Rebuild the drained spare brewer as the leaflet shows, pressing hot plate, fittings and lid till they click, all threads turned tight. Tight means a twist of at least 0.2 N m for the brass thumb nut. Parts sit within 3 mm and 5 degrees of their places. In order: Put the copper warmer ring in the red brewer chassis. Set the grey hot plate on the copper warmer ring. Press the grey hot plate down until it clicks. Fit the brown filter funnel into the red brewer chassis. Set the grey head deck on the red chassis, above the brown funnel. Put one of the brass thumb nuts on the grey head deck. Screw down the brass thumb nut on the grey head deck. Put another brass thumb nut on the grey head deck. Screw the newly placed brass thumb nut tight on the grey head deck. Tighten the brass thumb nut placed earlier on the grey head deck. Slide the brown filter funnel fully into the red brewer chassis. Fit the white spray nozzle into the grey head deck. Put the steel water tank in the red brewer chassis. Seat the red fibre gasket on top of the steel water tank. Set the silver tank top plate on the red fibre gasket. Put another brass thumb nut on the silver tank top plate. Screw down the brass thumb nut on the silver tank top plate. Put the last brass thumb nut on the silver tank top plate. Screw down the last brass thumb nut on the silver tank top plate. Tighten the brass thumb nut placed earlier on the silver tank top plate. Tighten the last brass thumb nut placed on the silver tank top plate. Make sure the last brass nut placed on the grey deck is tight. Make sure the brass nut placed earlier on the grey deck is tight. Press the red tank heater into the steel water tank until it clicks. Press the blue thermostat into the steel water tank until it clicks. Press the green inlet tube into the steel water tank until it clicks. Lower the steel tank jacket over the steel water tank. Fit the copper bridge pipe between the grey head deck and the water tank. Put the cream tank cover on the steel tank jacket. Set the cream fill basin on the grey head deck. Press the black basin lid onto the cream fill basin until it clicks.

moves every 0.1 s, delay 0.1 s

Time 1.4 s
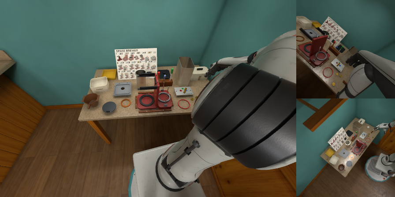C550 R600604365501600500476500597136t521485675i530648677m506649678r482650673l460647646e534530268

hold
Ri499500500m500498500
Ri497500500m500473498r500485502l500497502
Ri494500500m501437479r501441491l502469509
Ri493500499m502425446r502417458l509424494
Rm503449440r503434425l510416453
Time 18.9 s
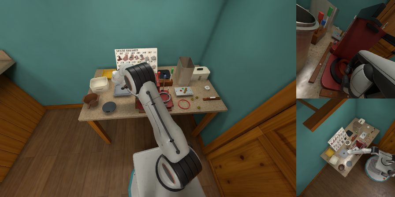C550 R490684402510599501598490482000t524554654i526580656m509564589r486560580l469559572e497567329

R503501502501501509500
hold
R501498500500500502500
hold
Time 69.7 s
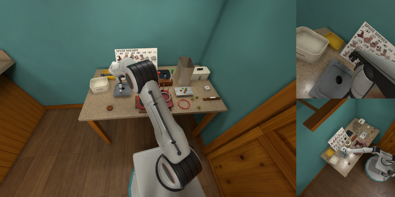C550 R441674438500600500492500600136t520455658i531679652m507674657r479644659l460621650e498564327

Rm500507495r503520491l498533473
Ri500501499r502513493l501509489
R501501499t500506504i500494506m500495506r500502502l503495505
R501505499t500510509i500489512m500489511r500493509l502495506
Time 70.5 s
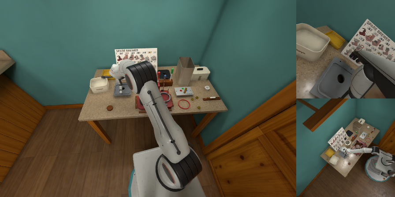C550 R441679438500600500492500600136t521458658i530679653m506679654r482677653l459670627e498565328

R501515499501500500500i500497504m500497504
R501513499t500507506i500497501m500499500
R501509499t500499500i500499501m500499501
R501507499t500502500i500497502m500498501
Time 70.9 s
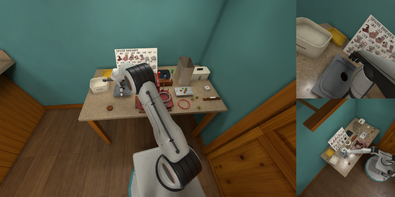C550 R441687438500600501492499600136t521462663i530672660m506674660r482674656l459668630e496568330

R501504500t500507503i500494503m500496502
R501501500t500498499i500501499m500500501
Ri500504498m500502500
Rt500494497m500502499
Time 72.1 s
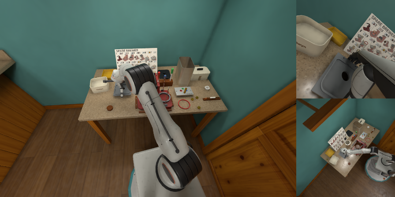C550 R441688438500600501492499600136t521465664i530665667m506664668r482665663l461647646e496569331

Rt500505502i500494504m500501499r500494504l500496502
Rt500505503i500499500r500495503l500501500
Rt500506503i500497501m500498501l499511493
Rt500513505i500490504m500495502
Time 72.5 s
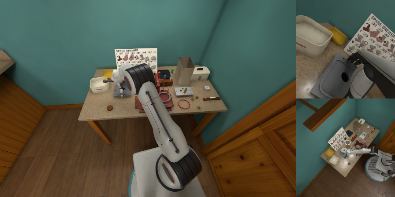C550 R441688438500600501492499600136t522469666i529662669m506665668r482660667l460645647e496569331

Rt500522506i500483506m500492502r500494502
Rt499525507i500480507m500492502r500493502
Ri500480506
hold
Rt498524506r501493502
hold
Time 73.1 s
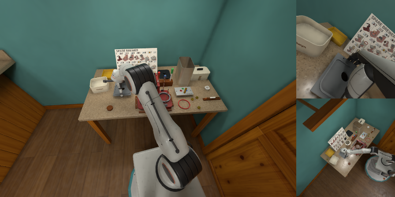C550 R441688438500600501492499600136t522471668i529661669m506661670r482660667l461650644e496569331

R501498499
R501496499
R501489499500501500500t497523506
R501479500500503500500
R500467500500505500500
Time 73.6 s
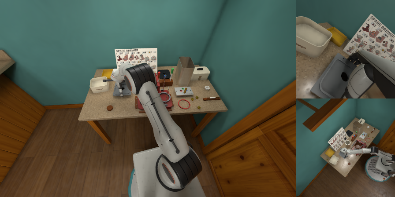C550 R441686438500600500493500600136t522471668i530661669m506661670r482660667l461650644e496569330

R500457500500508500500
R501450500500512500500
R501446500500516500500
R500445500500518499500t496522505
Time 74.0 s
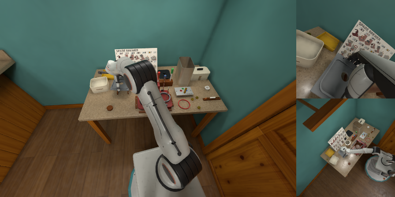C550 R441667438500600501508499600136t522471668i530661669m506661670r482660667l461650644e497563326

R500445499500518499500
R500445500500517499500
R500444500499517499500
R501445499499518499500
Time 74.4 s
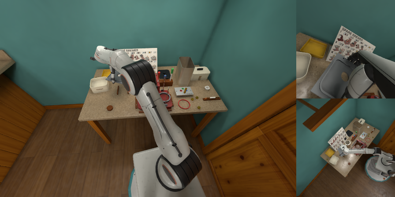C550 R441644438500600501535499594136t521472668i530661669m506661670r482661667l461650644e496561322

R502446499499518499500
R506451497499518500500
R513460492499518500500t496521505i500480506
R523471486500517499500
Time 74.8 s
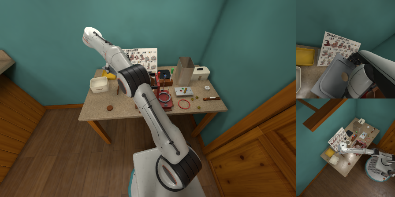C550 R443623437499600501559500581136t521472668i530661669m506661670r483661667l461650644e491566325

R533482480499517499500
R542490475499518499500
R546495473499518499500
R548498471499518499500
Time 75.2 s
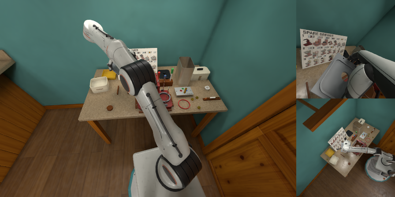C550 R457616428500600501578500562136t521472668i530661669m506661670r483661667l461650644e495560321

R549499471499519499500t497520505r500492503
R549499471499519499500
R548499471499518499500
R548499471498518499500
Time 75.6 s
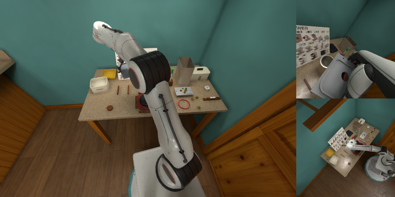C550 R477616417499600502592500538136t521472668i530661669m506661670r482661667l461650644e505548313

R547500472498518499500
R542502475499516499500t497519505i500479507m501493502r501491503
R535505479499513499500
R525507485498509499500
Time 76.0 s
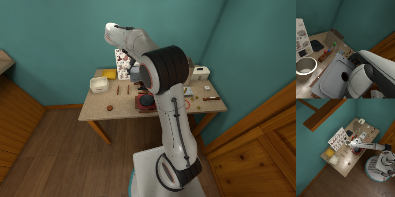C550 R495617406499600502599501515136t521471667i530661670m506661670r483660667l461650644e513541306

R515507491498506498500
R507504495
R503502498
hold
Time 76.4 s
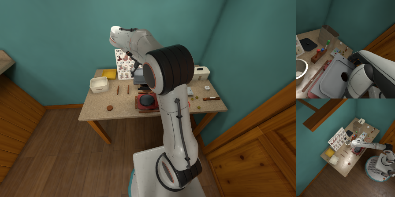C550 R500620403500600500600500508136t521471667i530660670m506661670r483660667l461650644e515540305

hold
Rt497518504m500493501
R502499499501500500500
R503500499502500501500
R503502498502500501500
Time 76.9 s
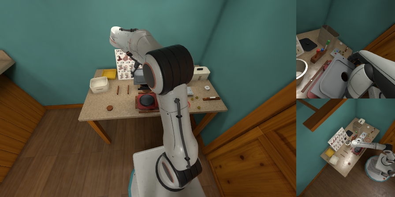C550 R500620403500600500600500508136t521471667i530661670m506661670r483660667l461650644e515540305

R503503499
R502504499
R501504499
R501504499
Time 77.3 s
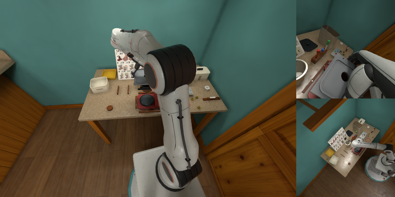C550 R501622403500600502600500508136t521471667i530661670m506661670r483660667l461650644e516540304

R501504499t498517504i499478506r500491503
R501504499
R501504499
R501505499
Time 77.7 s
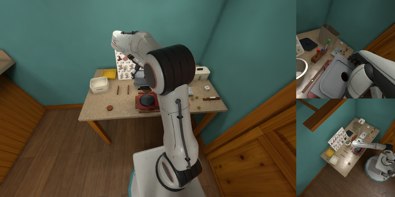C550 R501624403500600502600500508136t522471667i530660670m506661670r483660667l461650644e516540304

R501505499
R501504499
R501503499
R501503499
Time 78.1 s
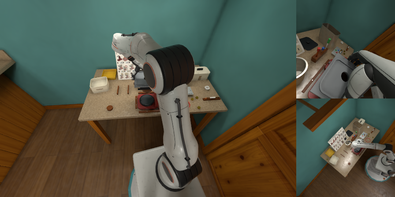C550 R501627403500600502600500508136t522471667i530660670m506660670r483660667l461650644e516540305

R501503499
R501499499
hold
hold
hold
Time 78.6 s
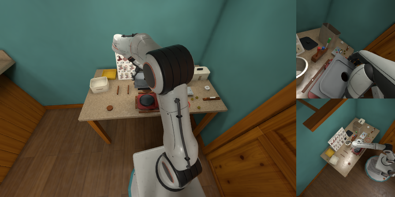C550 R501628403500600502600500508136t522471667i530660670m506660670r483660667l461650644e515540305

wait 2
Rt497517505i500480506m500494502r501492503
Rt497508503i500491503m500497501r500497501l500502499
Rt500499500i500501500m500500499r500501500l500501500
Rt499500499i500501499m500501499r500501499l500501499
Rt500499499i500502499m500502499r500502498l500502499
Rt505498498i500502498m500502498r500502498l500503498
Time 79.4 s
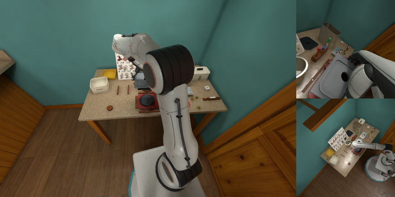C550 R501628403500600502600500508136t522469666i530662669m506662669r483661666l461650643e515540305

Rt500497498i500503497m500504497r500504497l500504497
Rt497492495i500508493m500508494r500509492l500510492
Rt497494497m500506496r500509493l500512490
Ri500504497m500504498l499512490
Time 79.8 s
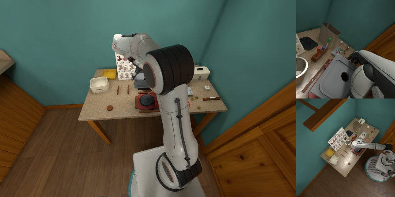C550 R501628403500600502600500508136t521462663i530668663m506669664r483669660l461659637e515540305

Rt501500500r500502499
R501497499t500501500
R501494499
R501489499
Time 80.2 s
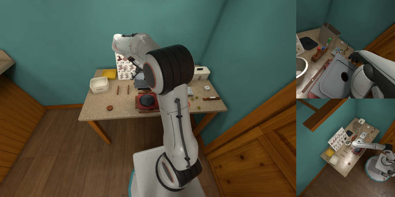C550 R501627403500600502600500508136t521461662i530670662m506671663r483672658l459669629e515540305

R501484499
R501481499l500499501
R500480499
R500484499
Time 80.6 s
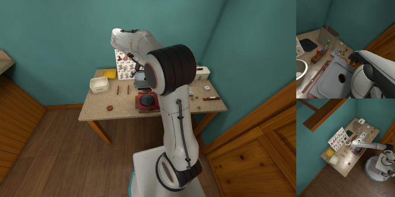C550 R501620403500600502600500508136t520462662i530670662m506671663r483672658l459668629e516540304

R501490499
R501494499
hold
hold
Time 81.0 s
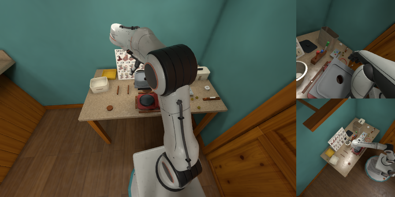C550 R501616403500600502600500508136t520462662i530670662m506671663r483672658l459668630e516539303

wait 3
Rt501503503i498496504m499485503r500494502
Rt502509507i495489509m499442499r499462507l501482513
Rt499517510i493482512m501406468r501405484l505433520
Rt500518509i494480510m503420450r503400447l510397487
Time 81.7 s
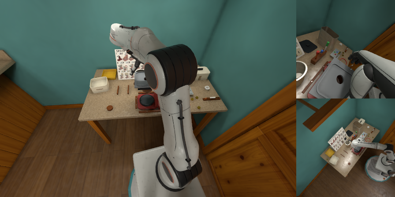C550 R501617403500600502600500508136t521465665i528666666m505644666r482657662l460662634e516539303

Rt504513506i496489505m500458450r503439438l509417442
Rt502506503m501487474
Rt499502501m501496489r501498484l501496469
Rm501499496r501500493
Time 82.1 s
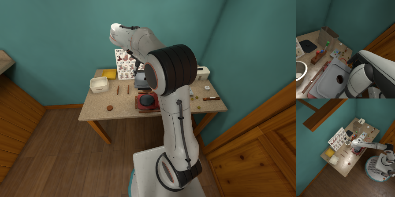C550 R501617403500600502600500508101t524483675i521649676m508563609r485557603l470554595e516539303

Rr500501496l500501496
Rr500500497l500500498
R504499500t500505501i500488502
R509498500500498500500t500511501i500482502
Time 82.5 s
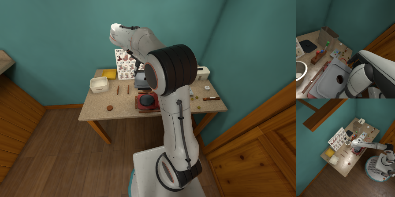C550 R501617403500600502600500508099t521484675i521648676m509562605r486557595l469555585e516539303

R518496500500494500500t500512501i500484501
R530494501501491500500t500513500i500488500
R541493503501488501500t500513500i500488500
R548491504500486500500t500513500i500488500
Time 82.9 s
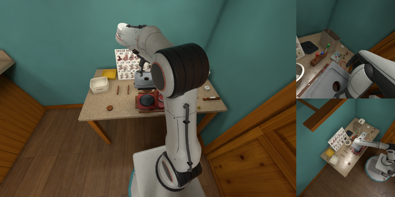C550 R510615404500600502598500518071t522501677i521626678m509562605r486557594l469555585e520537299

R553490504500484500500t500513500i500488500
R554490504500483500500t500512500i500488500
R555490504501483500500t500511500i500488500
R554491504501484499500t500510500i500488500
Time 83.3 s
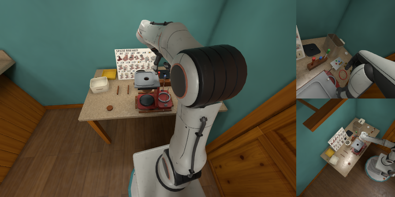C550 R533612406498600501591501542047t522517677i521609678m509562605r486557594l469555585e529533289

R554493504501484499500t500510500i500494500
R555496504501484500500t500510500i500495500
R554499504502484500500t500510500i500496500
R551506504502484499500t500504499i500492499m500500499r500500499l501501499
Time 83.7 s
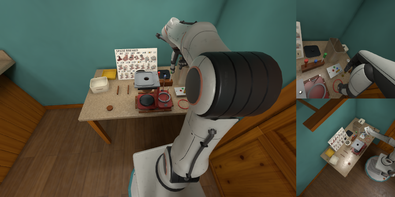C550 R556610408498600500578502563029t522530677i522600678m509561605r486557594l469555585e534531282

R547514504502484499500t499500500i500498500m500501500r500500499l501500500
R542524504501484499500t500499500i500499500r500500501
R539533503501483499500t501511499i501490498m500500499r500500498l500500498
R535539503502483499500t500501500i499500500m500500501r500500501l500501500
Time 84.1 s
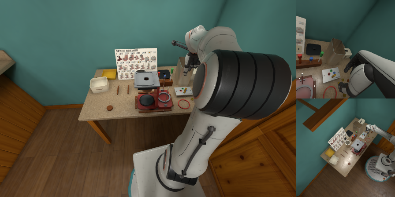C550 R575618410499600500559501580025t521533676i522596678m509562605r486557594l470555585e537531282

R533541502502484500500t500502500i500499500m500500501r500500501
R531540502501485500500t499497501i499506501r500500501l500500501
R529538502501486499500
R528537502502487499500
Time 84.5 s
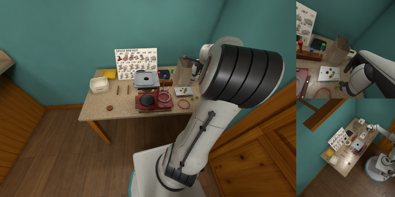C550 R589635412499600499538501593022t521536677i522595678m509562605r486557594l469556585e543533290

R526535502502487500500
R526536502501487500500
R526536502501487500500
R527538502501486500500
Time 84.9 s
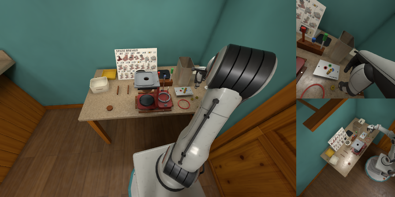C550 R601651413500600499519501598023t521535677i522597678m509562605r486557594l469556584e552538300

R528540502501486500500
R526542502501486500500
R521539502502488500500
R515532502502492500500
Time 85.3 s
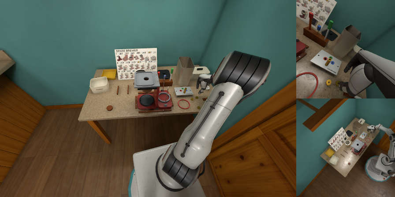C550 R612668414500600499498501600023t521535677i522597678m509562605r486557594l469556584e565547310

R508523501501496500500
R502514500
R499506499
hold
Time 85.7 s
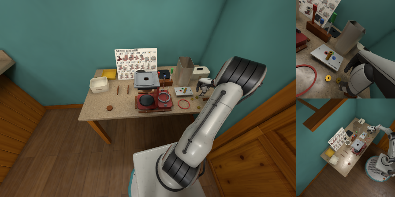C550 R616677415500600500492500600023t521535677i522597678m509562605r486557594l469556584e572554315

hold
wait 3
R498498500
hold
R498499499
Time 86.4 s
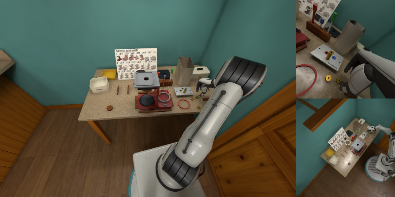C550 R616677415500600500492500600023t521535677i522597678m509562605r486557594l469556584e572554315

hold
hold
R500503499500499500500
R500509498
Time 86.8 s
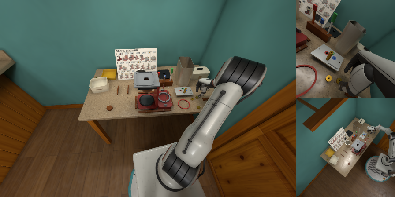C550 R615677415500600500492500600023t521535677i522597678m509562605r486557594l469556584e571554315

R501515497
R501519496
R501517497
R500514498500500499500
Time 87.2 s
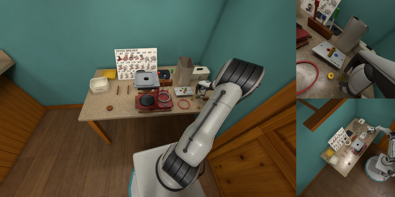C550 R616685414500600500491500600023t521535677i522597678m509562605r486557594l469556584e574556317

R500508499
R499505499
R499502499
hold
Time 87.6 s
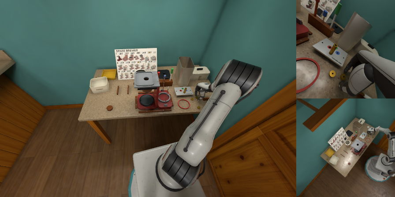C550 R616689414501600500491500600023t521535677i522597678m509562605r486557594l469556584e575558319

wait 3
R499500499
hold
R499501499
hold
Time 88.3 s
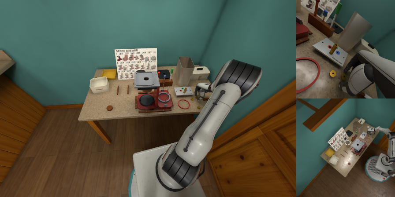C550 R616689414501600500491500600023t521535677i522597678m509562605r486557594l469556584e575559319

R500500499
hold
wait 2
Rt500507500i500495500
hold
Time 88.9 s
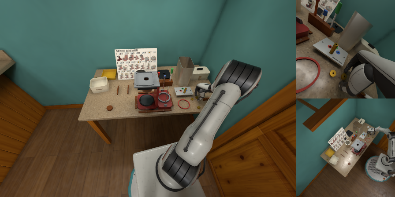C550 R616690413501600500491500600023t521535677i522597678m509562605r486557594l469556584e575559319

Rt500506500i500495500
Rt500505500i500495500
Rt500504500i500495500
Rt500505500i500494500
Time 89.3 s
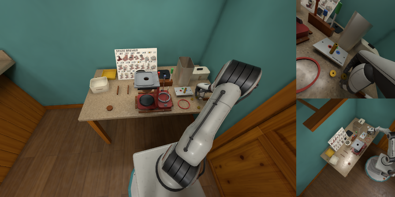C550 R616690413501600500491500600012t521543677i522591678m509562605r486557594l469556584e575559319

Rt500501499i500498499
Rt501506498i501494498m500500498r500500498l501500499
R499500499t501511497i502490497m500499495r500500496l501501496
R499500500t501513497i502488497r500500496
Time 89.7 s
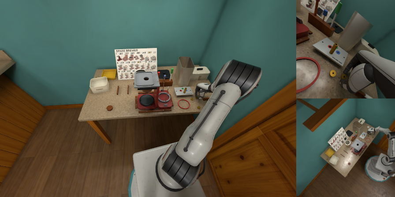C550 R616690413501600500491500600009t521545676i522588678m509562604r486557593l470556584e575559319

R499500500m500500495r500500496l501501496
Rm500500495r500500496l501501497
Rt501510497i501491497m500500496r500500496l501501497
Rt501512497i501489497m500500496r500501496l500501497
